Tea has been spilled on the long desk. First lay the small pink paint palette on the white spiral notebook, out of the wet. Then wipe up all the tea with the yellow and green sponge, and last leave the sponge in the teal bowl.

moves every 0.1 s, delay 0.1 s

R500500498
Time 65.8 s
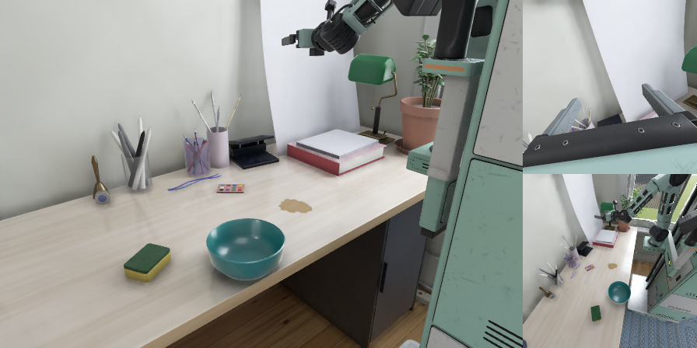C524 R529525550468516593595505532110e608463464

R497505497499499499500
R492513496497497498497
R486524494494494495500
R481534492491492492500
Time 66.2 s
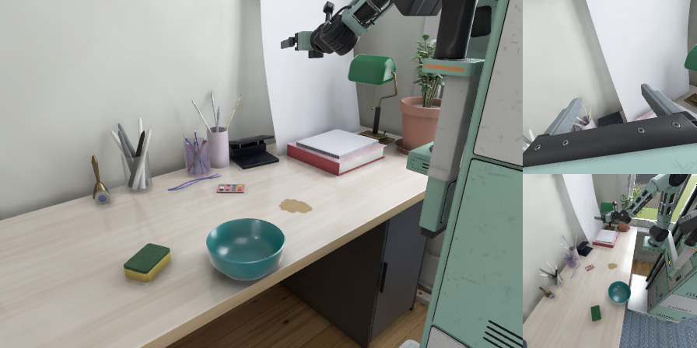C524 R526530549465521591594503535107e606463465

R478539490489491489500
R478541490488491488497
R479540490487491488500
R479541490486491488500
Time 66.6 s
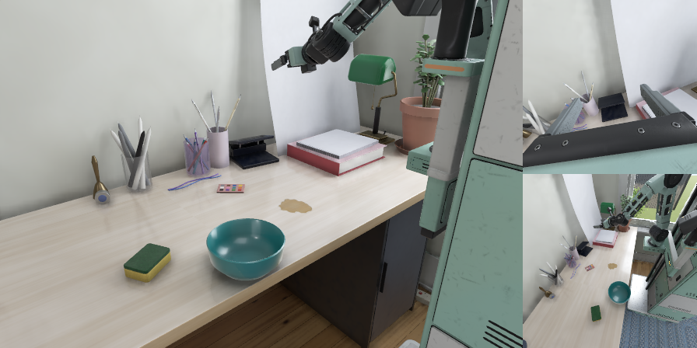C524 R518546546459541582588495547104e598465468

R479540489486492488500
R480540489487492488496
R480540489487492489500
R480541490486492489500
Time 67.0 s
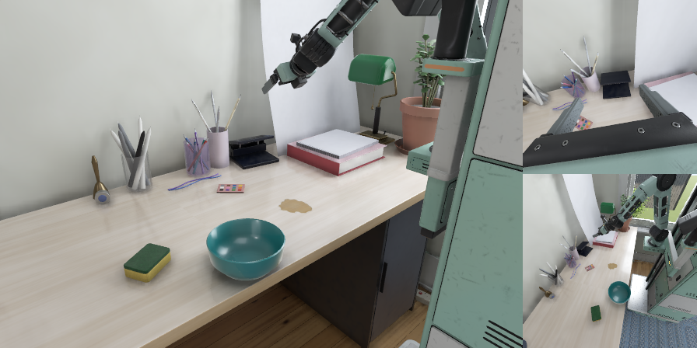C524 R510562543460562568581491557100e589468472

R479542489486491489500
R478543488486490490495
R477545487486489491500
R476547487486488492500
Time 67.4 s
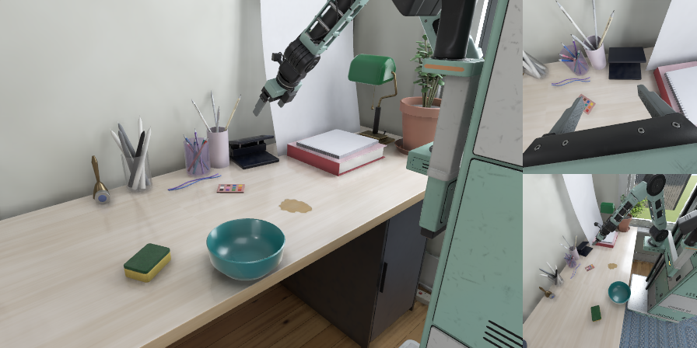C524 R501579539462579549572492569095e578474480

R475549486487486494500
R474550486489484496496
R474549486491483499500
R474548486493482501495
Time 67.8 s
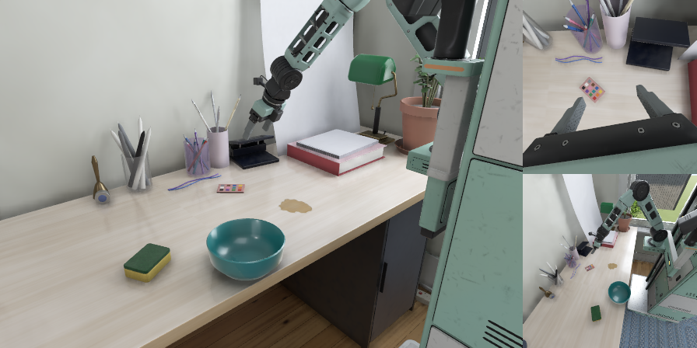C524 R490598534460587527556500583091e570485497

R475546487496481503500
R476542488499481505500
R479539488500481506500
R481536488502482507500
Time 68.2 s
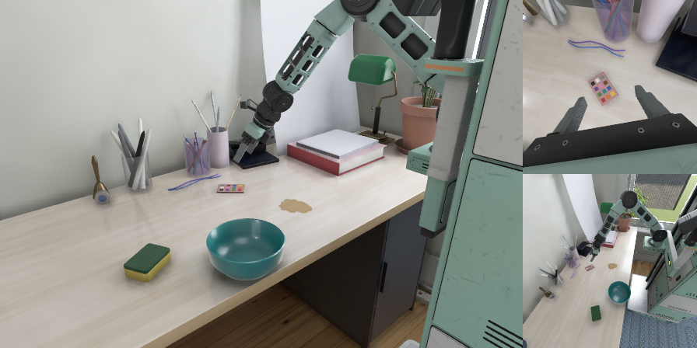C524 R481613531451586514535505593086e563495505

R484534491504483507500
R484530491505484507500e474527495
R489526495504487506500
R492522496504489505500
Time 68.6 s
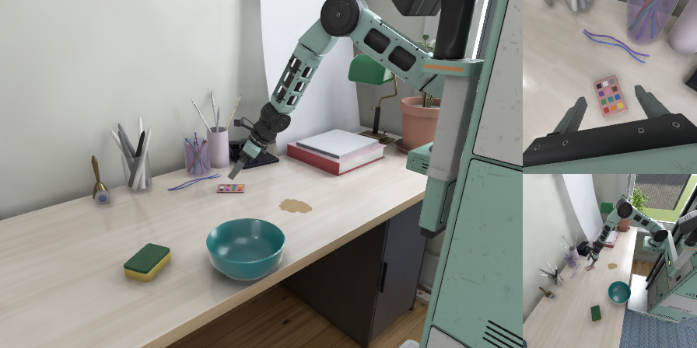C524 R474625528441581505513503599086e551505501

R495518495503492502500
R497513496502495500500
R499509497501497499500
R500506497
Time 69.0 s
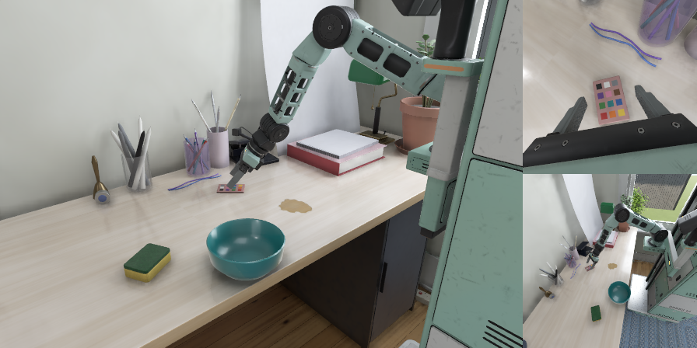C524 R472632527439579502502500600086e547512501

hold
hold
hold
hold
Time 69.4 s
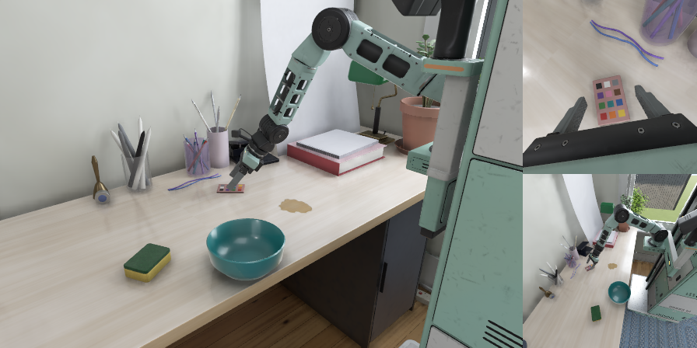C524 R472633527439579501501500600086e546513502

hold
R501502497
R502502496
hold
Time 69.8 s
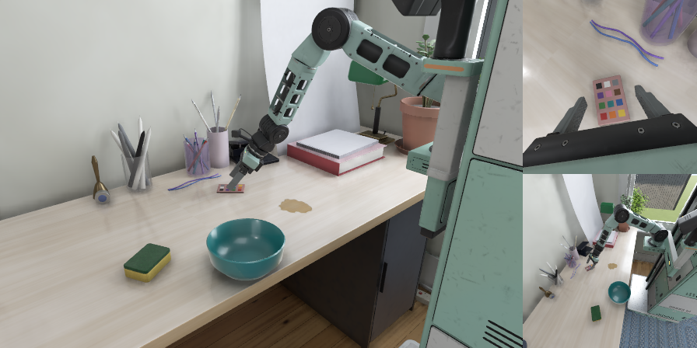C524 R472633527439579501501500600086e546513501

hold
hold
R498506497
R497510496
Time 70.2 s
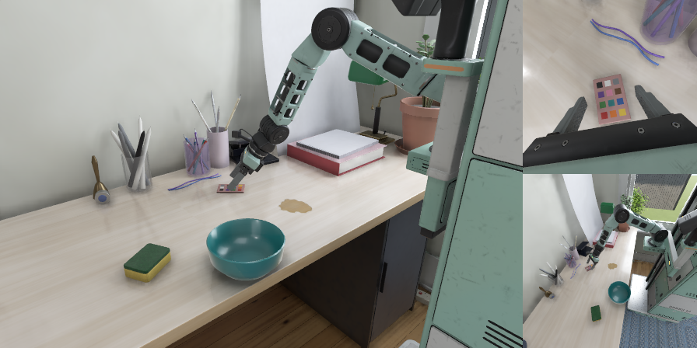C524 R472633527439579501502500600086e546514501

R497512496500501500500
R499509497
R500507497
R501505498
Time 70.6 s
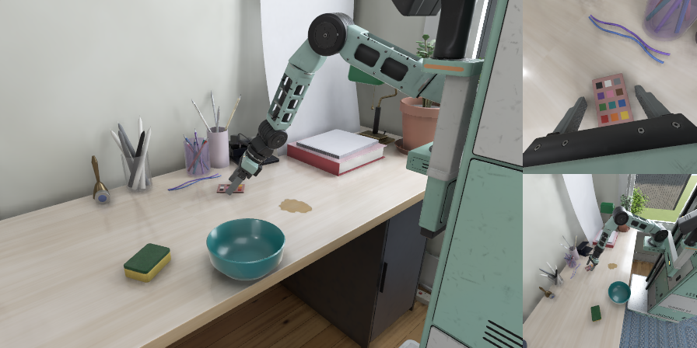C524 R471637526439579502502500600086e544516500

hold
hold
R500502498500500500464
hold
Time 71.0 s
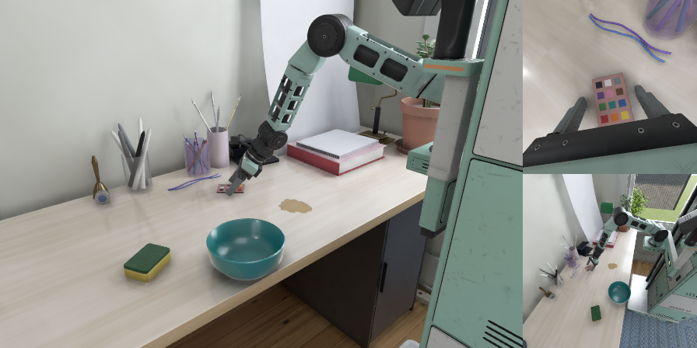C524 R471637526439579501502500600086e543517500

hold
hold
hold
hold
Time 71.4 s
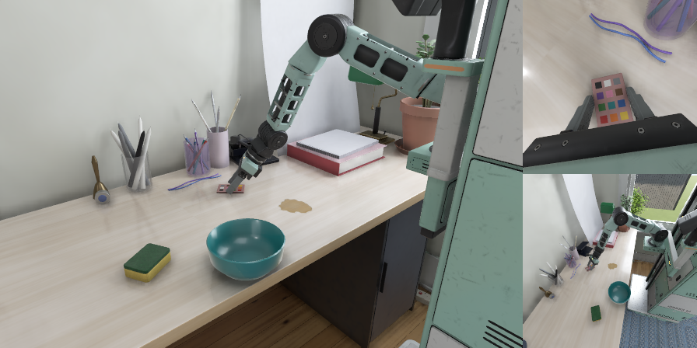C524 R471637526439579501502500600059e543517501

R501502499
hold
hold
hold
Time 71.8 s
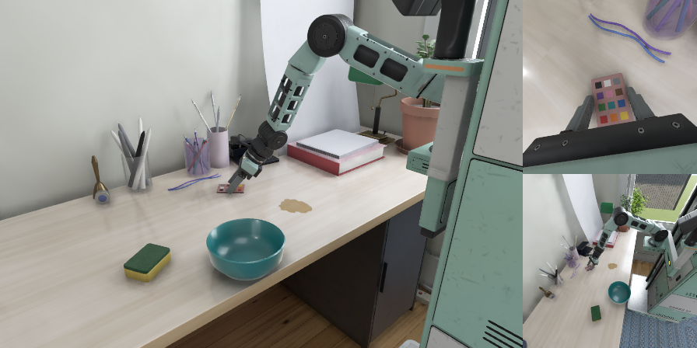C524 R471637526439579501502500600059e543517501

R501500498
R501495498e504496510
R500487498e504488510
R500479498e504481510
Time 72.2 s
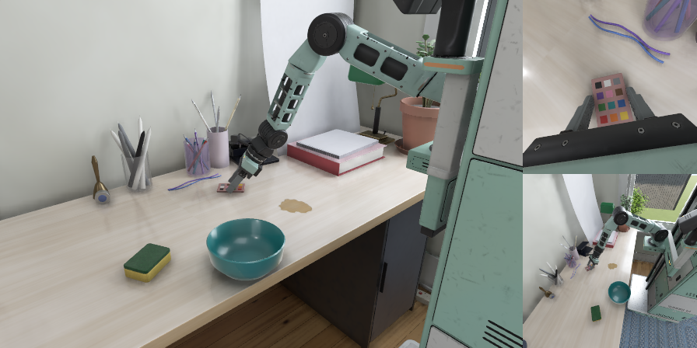C524 R471634526439579501502500600059e544514501

R501474498e506476509
R501472498e507475509
R501476497e506478510
R501479497e504480510
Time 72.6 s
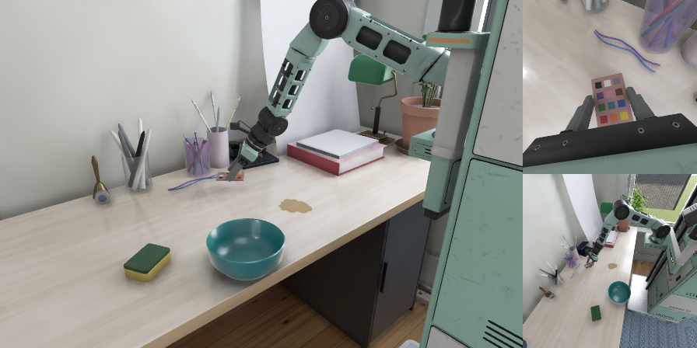C524 R471625526439579502502500600059e544506501

R500478498e504480510
R500479498e504480509
R501480497e504481509
R501481497e504482510
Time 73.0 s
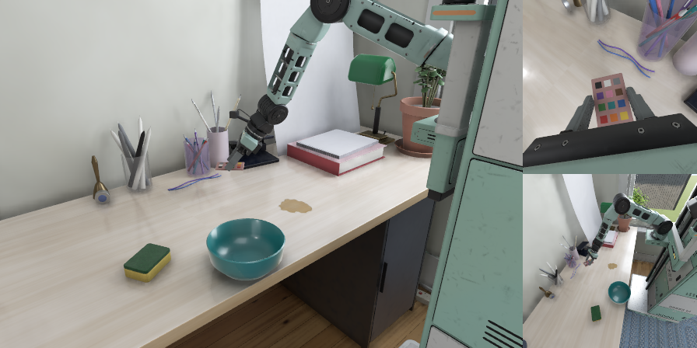C524 R471616526439579501502500600059e544497501

R501480498e504481510
R501480498e504481510
R501483497e502484510
R500490497e501490510
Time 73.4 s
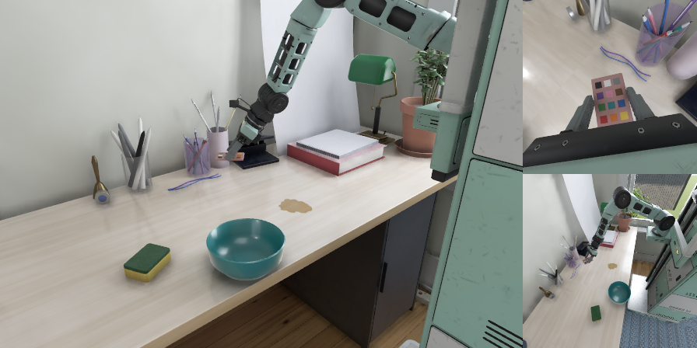C524 R471607526439579501502500600059e544487501

hold
hold
R501500498
hold
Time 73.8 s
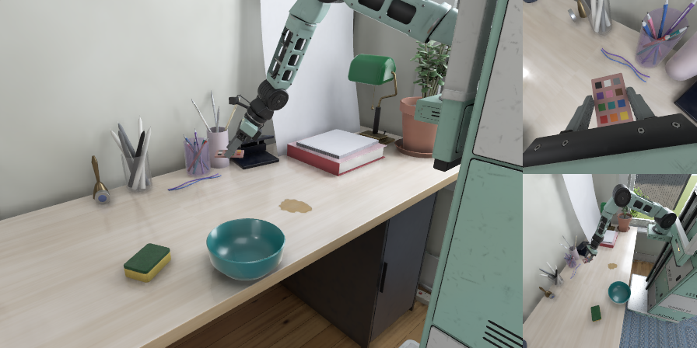C524 R471606526439579501502500600059e543486501

hold
R509501503500502500500
R518502510500504500500
R531503519500507500500
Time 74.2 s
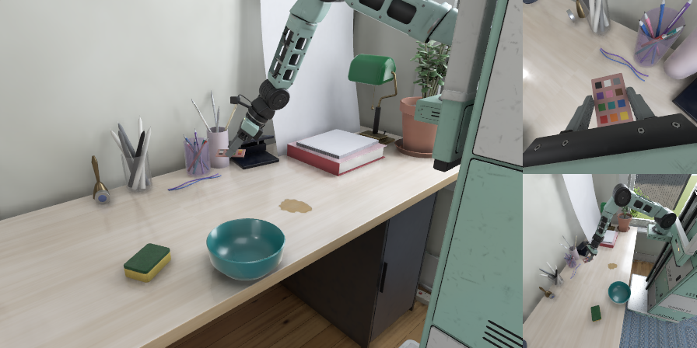C524 R473606528439579502504500600059e543485500

R539503525501510500500
R546504530501511500500
R547504530500512500500
R549504532500512500500e516498524
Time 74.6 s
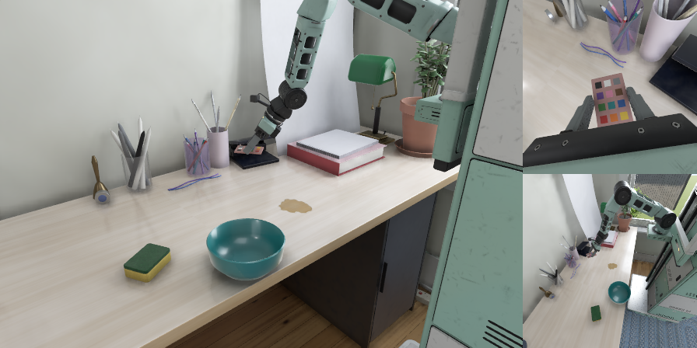C524 R489607539440579511517500599059e545483501

R548503531500512500500e517499525
R549504532500512499500e517501526
R548504530500512500500e517502525
R548504531500512500500e518503526
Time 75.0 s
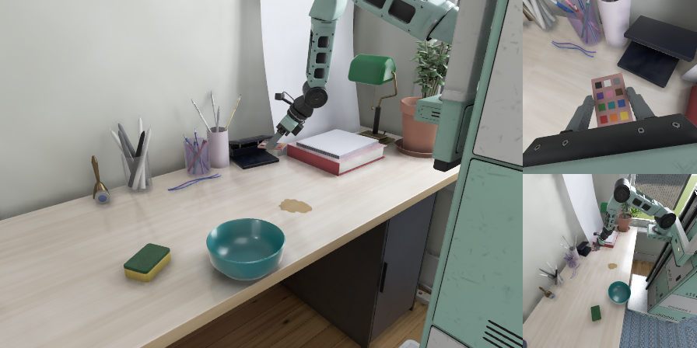C524 R510608554443579522536500593059e551482509

R548504531500512500500e520504527
R548503532500512500500e521505528
R548503531501512500500e522505528
R549503531501512499500e523506528
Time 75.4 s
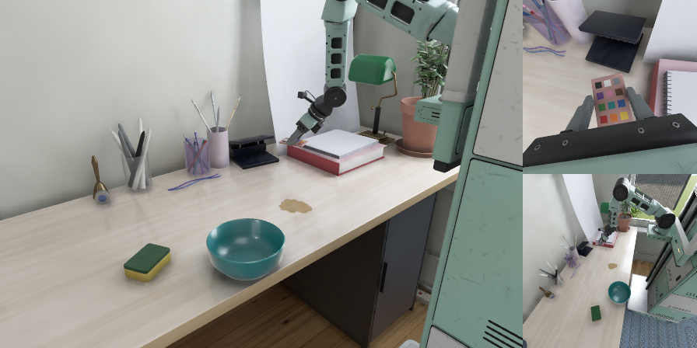C524 R530609567447579531551500586059e557483517

R548504531500512500500e524507528
R549504531500512500500e525508528
R549503531500512500500
R548503530500512500500
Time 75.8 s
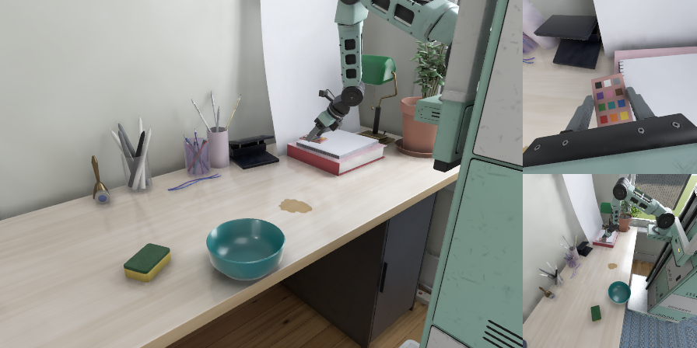C524 R550611581453579539564500576059e565484526

R548504531500512500500
R544508528501511500500
R538513523501511500500
R526517515500509500500
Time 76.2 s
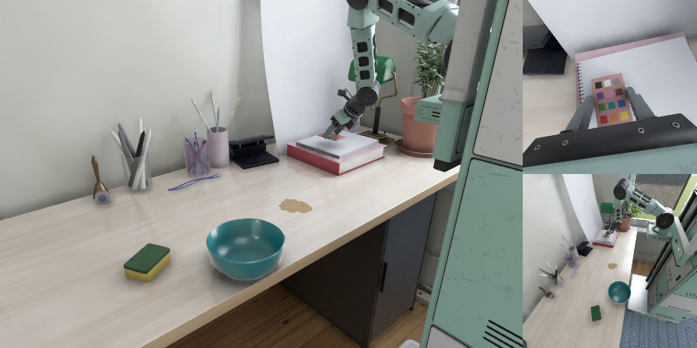C524 R567614593460579547576500565059e572489534

R515517509500507500500
R506511503
hold
hold
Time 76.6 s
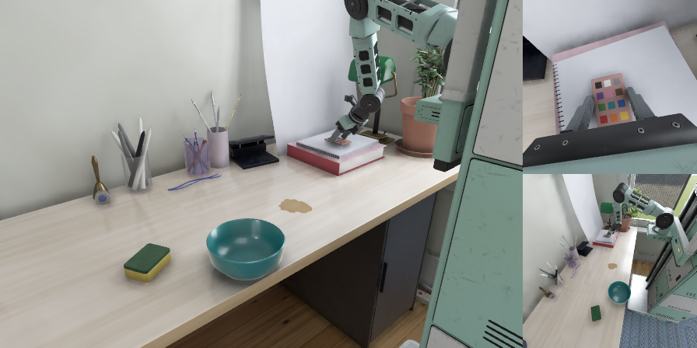C524 R572619596463579549580500561059e573493536

hold
hold
hold
R498500498
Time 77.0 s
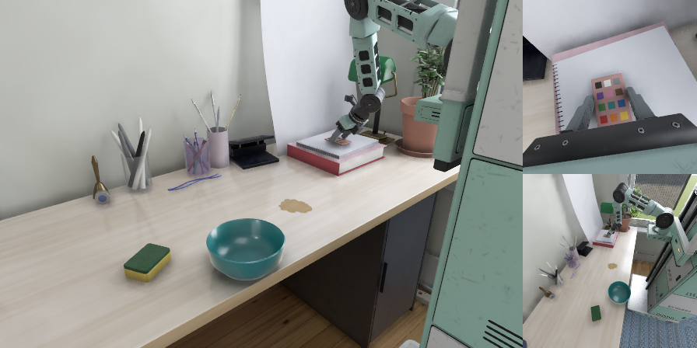C524 R572618596463579549580500561059e573493536

R497499498
hold
hold
hold
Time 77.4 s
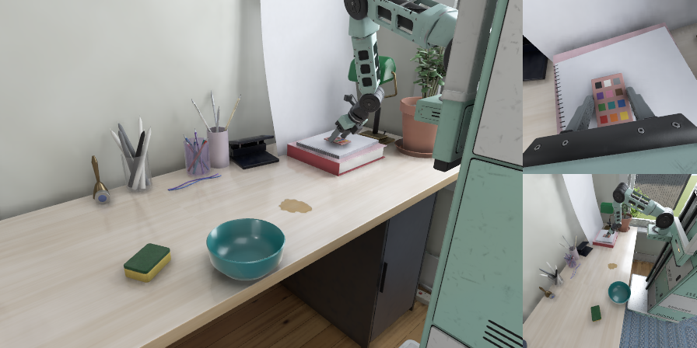C524 R571618596463579549580500561059e573493536

R500502498
R500503498
R500505498e508506507
R500505498
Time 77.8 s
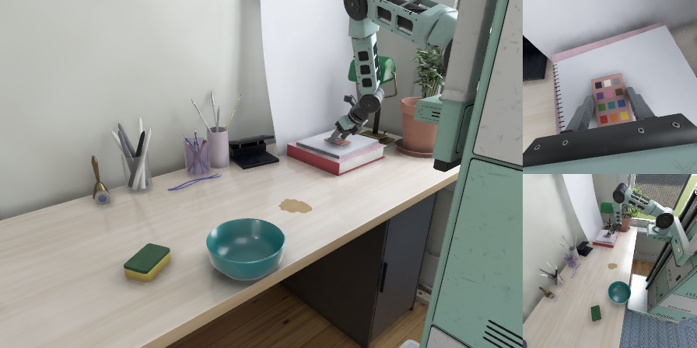C524 R571619596463579549580500561059e573494536

R500505498
R500504498
R500504498
R500500498
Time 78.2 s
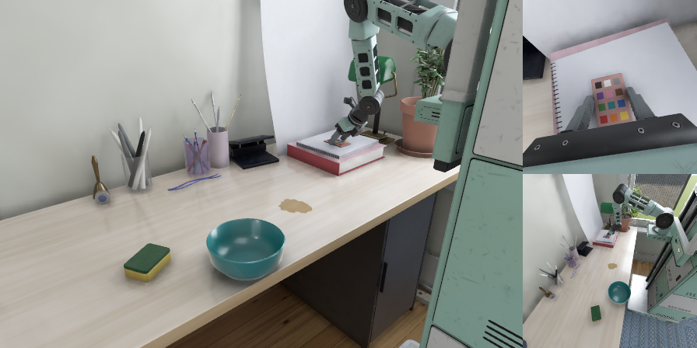C524 R571621596463579549580500561059e573495537

hold
hold
hold
hold
